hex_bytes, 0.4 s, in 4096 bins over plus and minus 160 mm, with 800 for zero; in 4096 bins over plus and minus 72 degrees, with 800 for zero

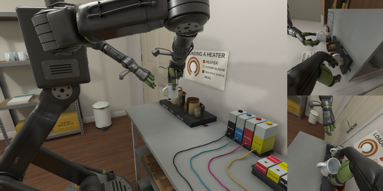R 133 212 751, 0 100 1, 1 -1 100, 50, tips 15 13 124, 23 78 126, 6 77 126, -10 43 56, -22 42 51. L 42 272 989, 67 70 24, -34 0 94, 30, tips 15 -24 124, 23 -69 126, 6 -69 125, -10 -40 66, -22 -39 60. Base. Camera 394, -2 32 95, 100 5 0

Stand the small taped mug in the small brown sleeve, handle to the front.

3E486B81B7FE7FC7F0A14800800800800800800800800800800800800800800800800800800800800800AFF800800800800800800800800800800800800800800800800800800
